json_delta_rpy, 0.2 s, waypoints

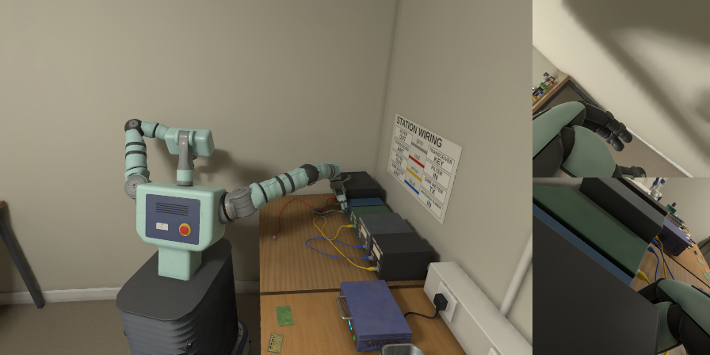R 516 -615 47, 5 -18 -98, -97 -25 -1, 9, tips 16 29 105, 19 51 105, 6 51 105. L 441 181 222, 18 0 -98, 0 -100 0, 28, tips 13 -19 105, 20 -59 105, 5 -60 105. Base. Camera -792 -607 822, 87 26 -42, 27 -96 -4

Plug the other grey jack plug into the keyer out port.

{"right": {"position": {"x": 0.1, "y": 0.4, "z": -1.4}, "rotation": {"roll": 0.1, "pitch": 0.1, "yaw": -0.3}, "grip": 0.15, "thumb": {"thumb_x": -0.1, "thumb_y": -1.4, "thumb_z": 0.1}, "index": {"index_x": 0.0, "index_y": 2.3, "index_z": 0.1}, "middle": {"middle_x": -0.1, "middle_y": 2.3, "middle_z": 0.1}}, "left": {"position": {"x": 0.2, "y": -0.1, "z": 0.0}, "thumb": {"thumb_x": 0.0, "thumb_y": -0.3, "thumb_z": 0.0}, "index": {"index_x": -0.6, "index_y": 0.5, "index_z": 0.0}, "middle": {"middle_x": -0.6, "middle_y": 0.0, "middle_z": 0.2}}, "base": {"forward": 0.0, "left": -0.1, "turn_left": 0.0}}
